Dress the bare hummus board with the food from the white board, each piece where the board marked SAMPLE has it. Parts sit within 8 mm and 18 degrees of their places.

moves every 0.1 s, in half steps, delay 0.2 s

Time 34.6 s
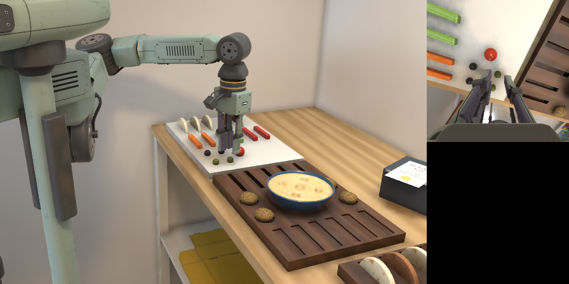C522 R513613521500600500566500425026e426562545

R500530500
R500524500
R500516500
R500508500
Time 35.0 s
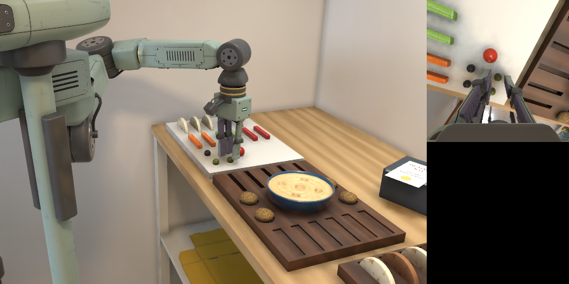C522 R513617521500600500567500426026e426564546

hold
hold
R500500500500500500489
hold
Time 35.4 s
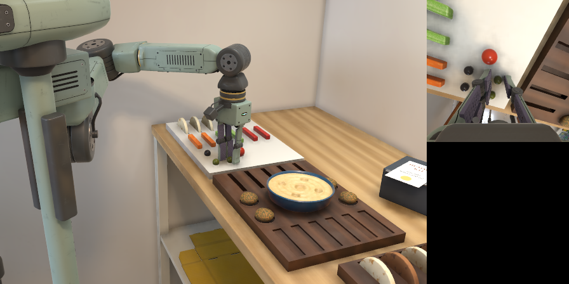C522 R513619521500600500567500426026e426566546

hold
hold
hold
hold
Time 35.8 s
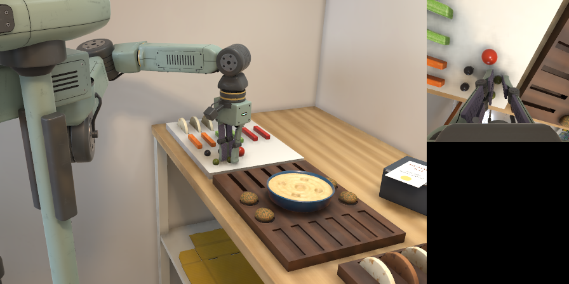C522 R513619521500600500567500426016e426566546

R500486500
R501466498
R505442491
R511428479
R524436454502498501500
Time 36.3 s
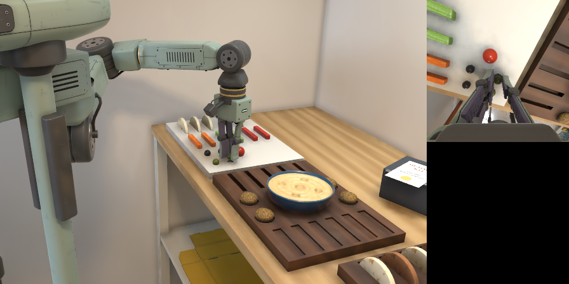C522 R513616521500600500567500426016e426564546

R538458427502496501500
R546482414500496500500
R548496412
R546500411498496499500
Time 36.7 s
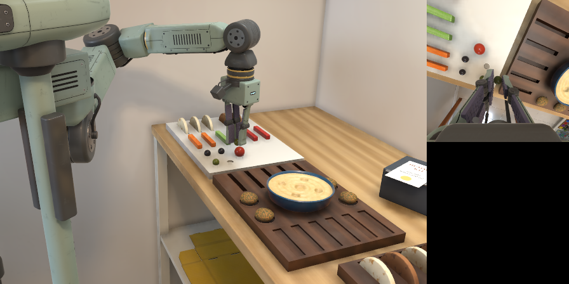C522 R518603511500600501568500427016e435556543

R547500409
R547500409500496500500
R549500410500496500500
R549502410498496499500
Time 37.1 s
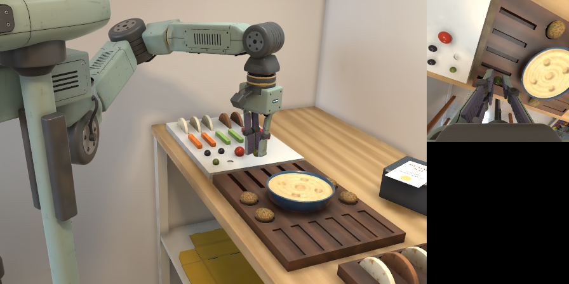C522 R529603489500600500570500428016e456551537

R547504409e584502460
R543506419500498500500e580518462
R537510429500496500500e569520465
R525514452
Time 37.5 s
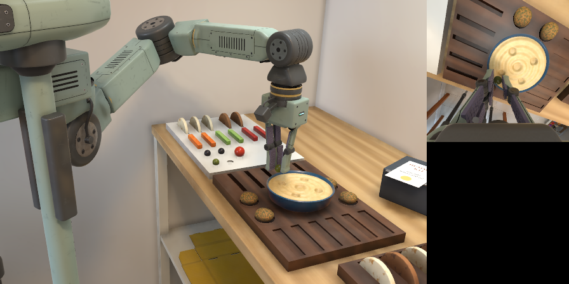C522 R540603470500600500572500430016e475551528

R514512473
R505506489
R502502497
R500500500
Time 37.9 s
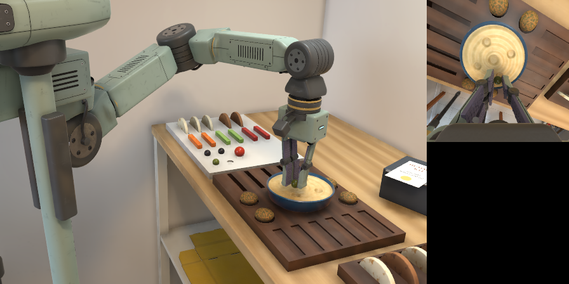C522 R544606460499600500573501432016e481552524

hold
R500502500
R500510500
R500518500
R500520500
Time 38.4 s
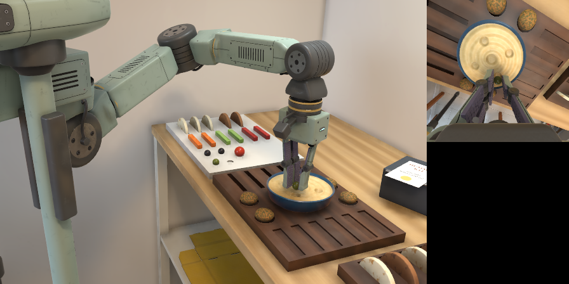C522 R545607460500600500573500432016e481553524

R500516500
R500510500
R500504500500500500506
hold
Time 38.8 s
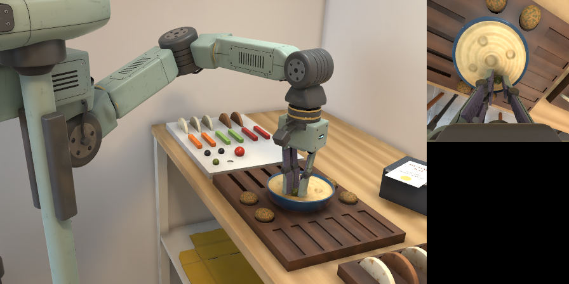C522 R545610460500600500573500431016e482554525

hold
hold
hold
hold
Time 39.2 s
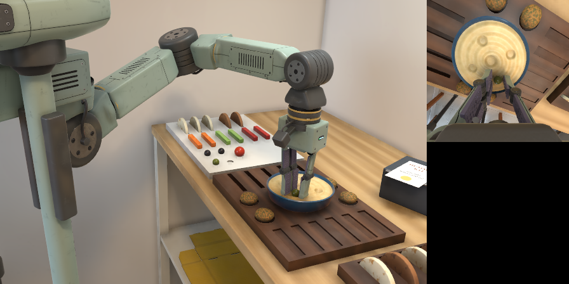C522 R545610460500600500573500432022e482554525

R500484500
R499464502
R496436507501498498500
R488414516500496500500
R473416535500488500500
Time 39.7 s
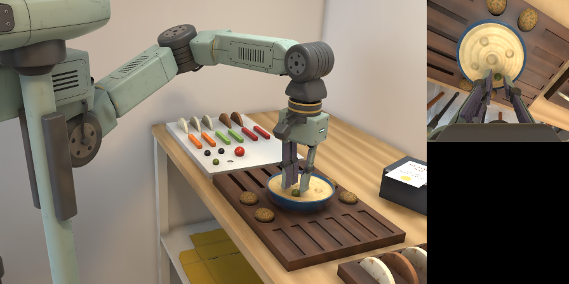C522 R544605461500600500573500432022e481553524

R460436557500482500504
R445464577500478500500
R438488584499474502500
R437500586499472502500
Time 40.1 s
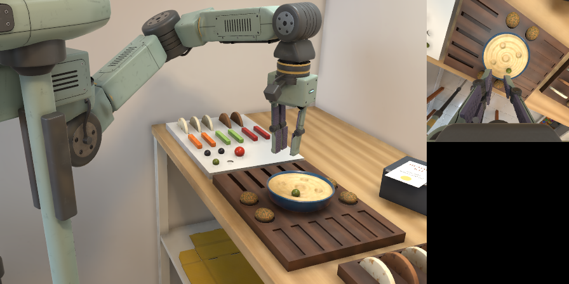C522 R538589470501600500579500439026e473546527

R435502589502472501500
R436504588502474501500
R436510588499474502500
R439522587499474502500e402516522
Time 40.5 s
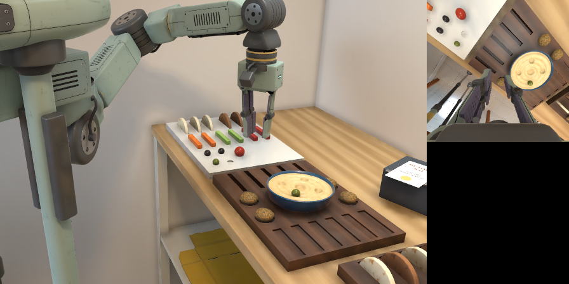C522 R522588491501600500591499459026e447547538

R442534582502474501500e411520515
R446550575502476501500e418532515
R452564567502480501500
R464574551499484502500
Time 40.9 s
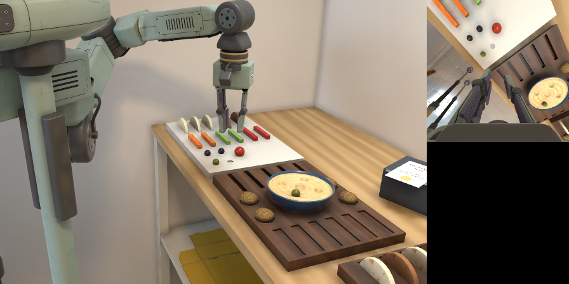C522 R509596509501600500597499477026e427553543

R473576535499488502500
R487560518
R496536507
R500518500
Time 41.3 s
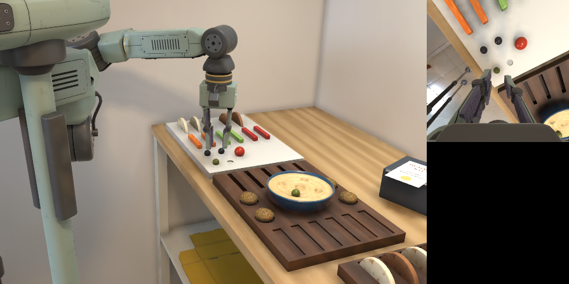C522 R503610517500600499599500486026e418561544

R500504500
hold
hold
R500512500
R499526502
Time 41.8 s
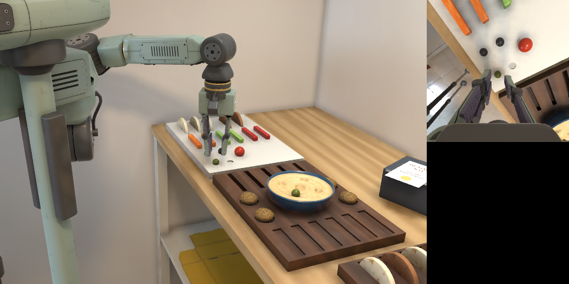C522 R503613517500600500599500485026e418562545

R499530502
R500524500
R499516497
R500508500
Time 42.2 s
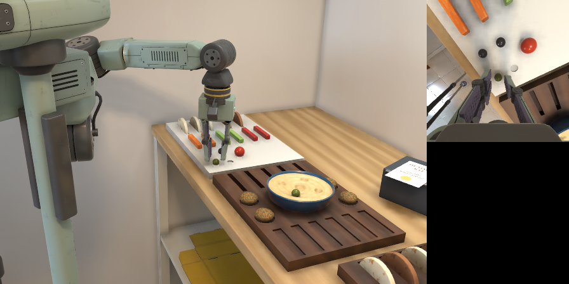C522 R503618518500600500599500485026e418565545

hold
R500500500
R500500500500498500488
R500500500
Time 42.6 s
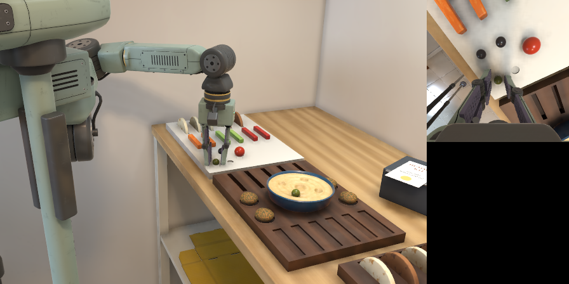C522 R503619517500600500599500485026e418565545

hold
hold
hold
hold
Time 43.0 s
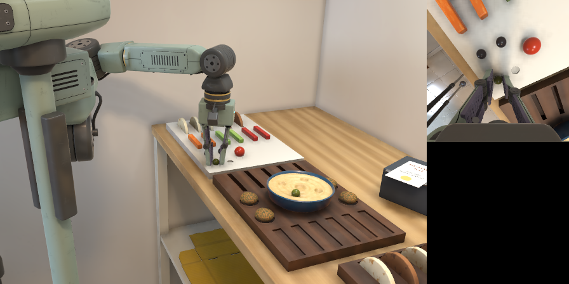C522 R503619517500600500599500486017e418565545

R500484500
R501464498
R511438490
R524424480
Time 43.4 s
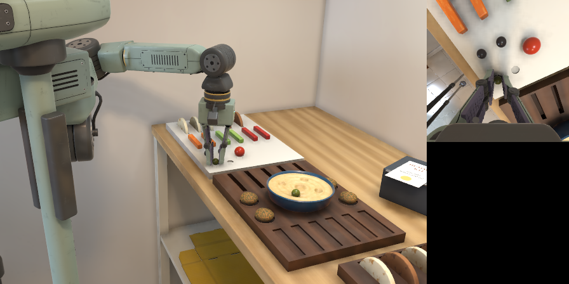C522 R503617517500600500599500486016e418564545

R549438462500498500500
R571466445500496500500
R583486434500496500500
R584496432500496500500
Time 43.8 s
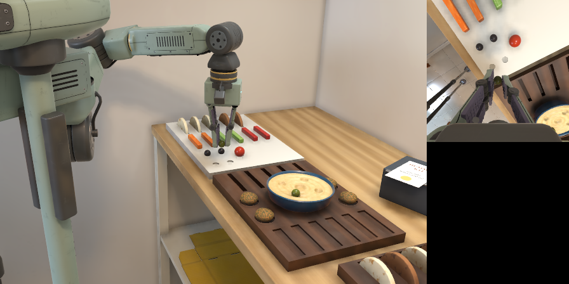C522 R511604511500600500599500487016e431555543

R584500432500496500500
R587502432501496498500
R587504432501496498500
R583506434501496498500
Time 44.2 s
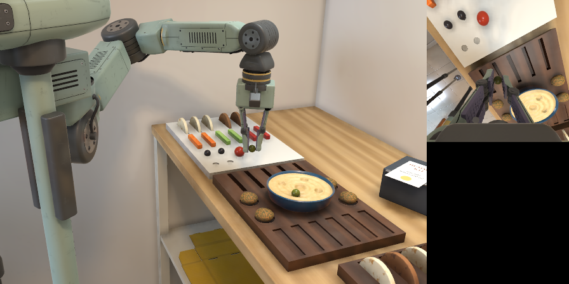C522 R529603497499600500600501490016e453551538

R577508440499496497500
R569510446498496499500
R549512462
R531512477499498497500
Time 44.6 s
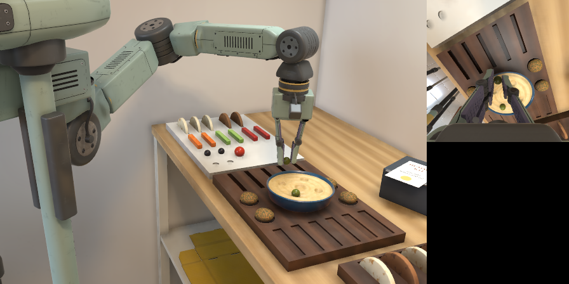C522 R547604483499600500600501493016e472551530

R512508491
hold
hold
R499510502500500500500
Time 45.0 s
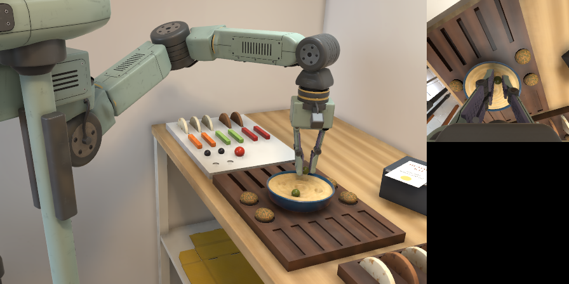C522 R552606478500600500600500494016e477552527

R497518501
R497520501
R500514500
R500510500
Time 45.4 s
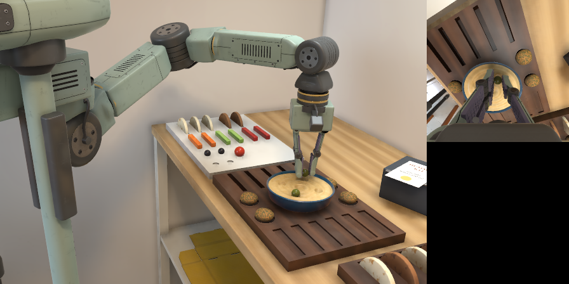C522 R552608478500600500600500494016e476553528

R500506500500500500506
hold
hold
hold
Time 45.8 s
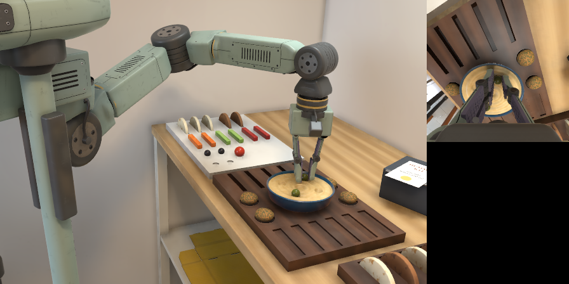C522 R552610479500600500600500494016e477554528

hold
hold
hold
hold
hold
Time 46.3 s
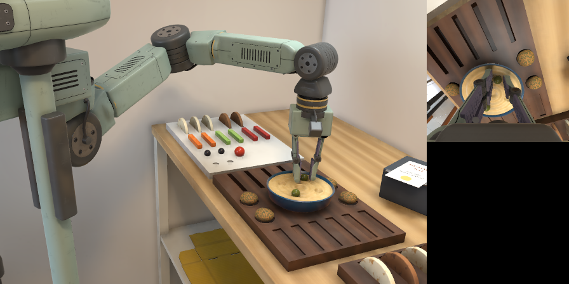C522 R552610479500600500600500494022e477554528

hold
R500484500
R500466500
R497442505
R493420512
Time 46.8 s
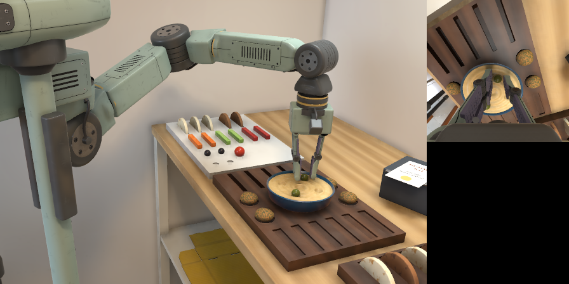C522 R552607479500600500600500494022e476552528

R480418532
R467430553500500500515
R457450570
R451468580
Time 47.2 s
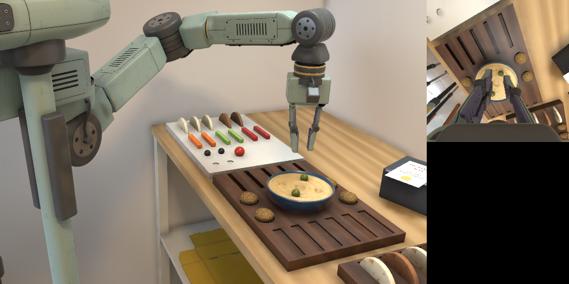C522 R548590485500600500600500494022e470546529

R446486587
R446498587
R446508587
R450516584
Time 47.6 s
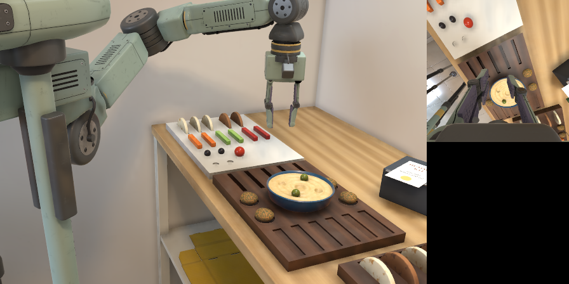C522 R537586503501600500600499494037e454546536

R450528584
R452540578
R456558571
R464568558
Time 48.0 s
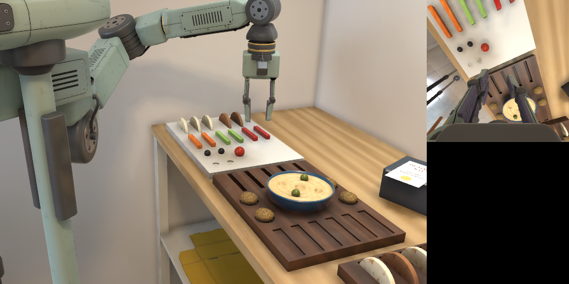C522 R527591519501600500600499494037e444550540

R474574543
R482572529
R492552514
R497532505
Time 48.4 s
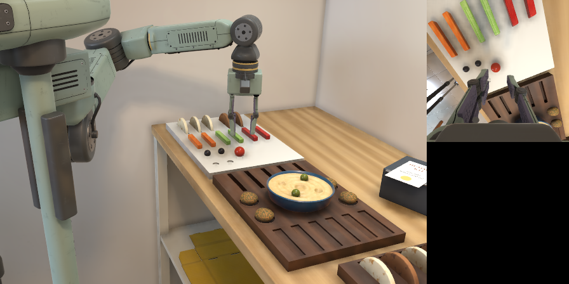C522 R520606531500600500600500494037e432559544

R499516502
hold
hold
hold
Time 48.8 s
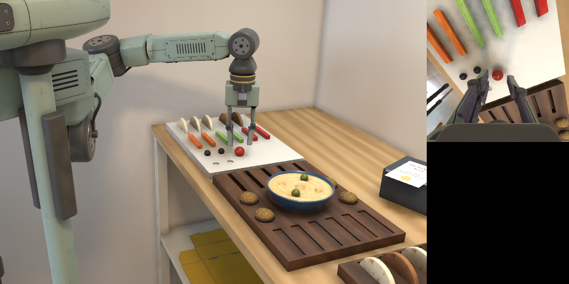C522 R519612532500600500600500494037e430563545

R498514499
R498528499
R500532500
R501526498
R500516500
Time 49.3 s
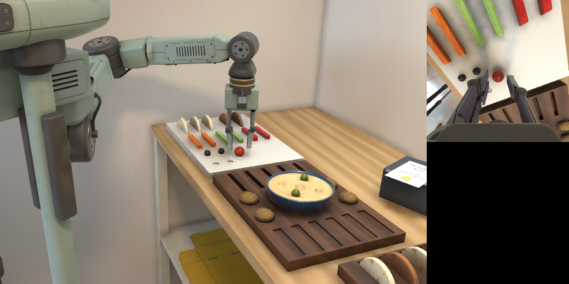C522 R519616532500600500600500494037e430565546

R500508500
R500504500
hold
hold
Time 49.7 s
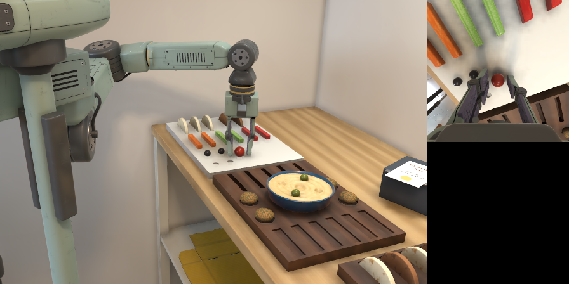C522 R519619532500600500600500494037e430566546

R500500500500500500487
hold
hold
hold
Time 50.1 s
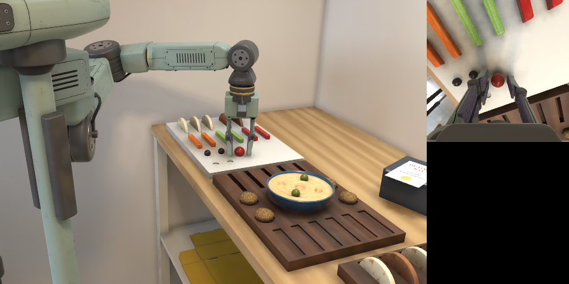C522 R519619532500600500600500494034e430566546

hold
hold
R500482500
R500462496
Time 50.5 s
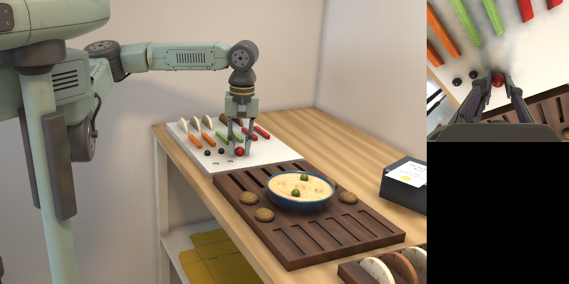C522 R519619532500600500600500494025e430566546

R511444474
R525436448
R537446424
R542462409
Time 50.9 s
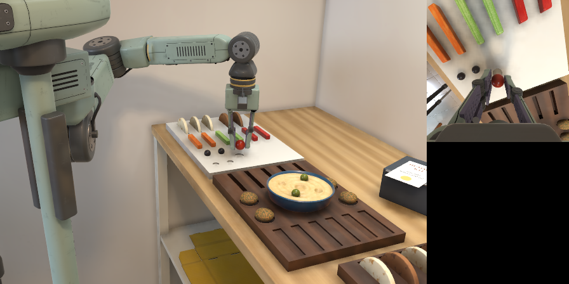C522 R521610528500600500600500494025e434561545

R544478402
R547488402
R547496397
R547500397
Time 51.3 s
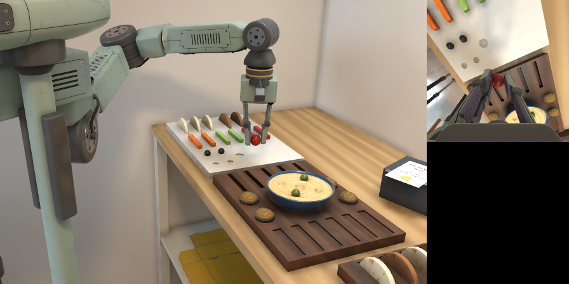C522 R530603508500600500600500494025e449555541

R548502400
R548504400
R543508407
R536510419
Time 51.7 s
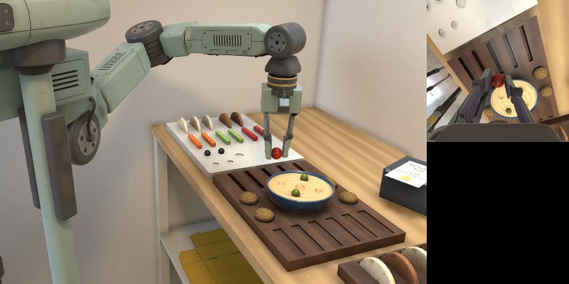C522 R539602489500600500600500495025e463552535

R527510441
R517510466
R507506485
R502502497
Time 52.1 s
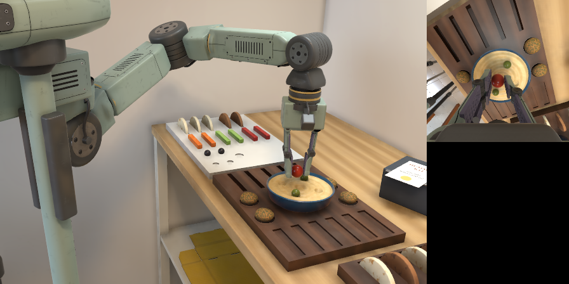C522 R547605470500600500600500494025e478552526

hold
hold
R500510500
R500520500
R500520500
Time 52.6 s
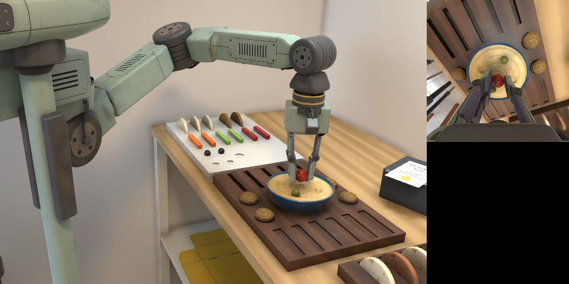C522 R548605469500600500600500494025e478552526

R500516500e500500500
R500510500
R499504502500500500508
hold
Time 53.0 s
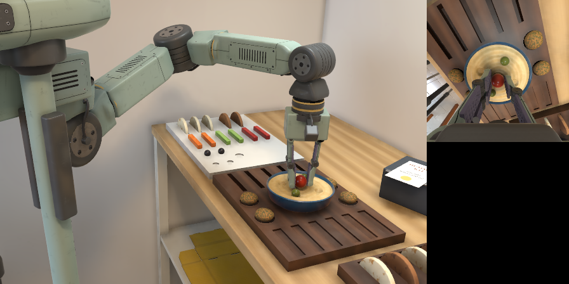C522 R548609469500600500600500494025e478553527

hold
R501500498
hold
hold
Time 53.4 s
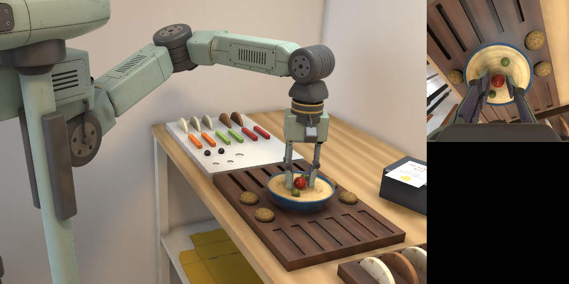C522 R548610469500600500600500494033e478553527

hold
R500484500
R500462500
R499432502
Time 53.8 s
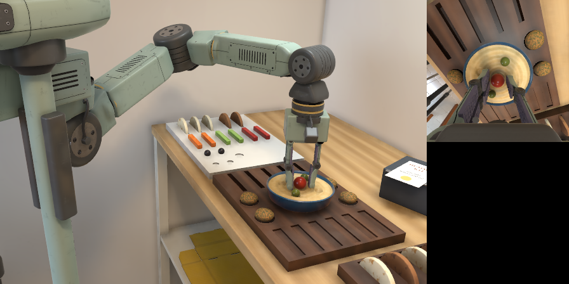C522 R548610469500600500600500494034e478553527

R497410505500498500500
R487406518500490500500
R475414529502482501492
R464446543502474501500
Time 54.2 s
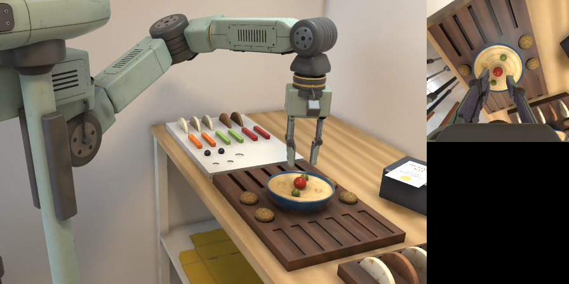C522 R547591471501600500600499498034e475545525

R455474554500466500500e446498530
R449494563499462502500e444522541
R449500563499462502500e442518537
R450500561500462500500
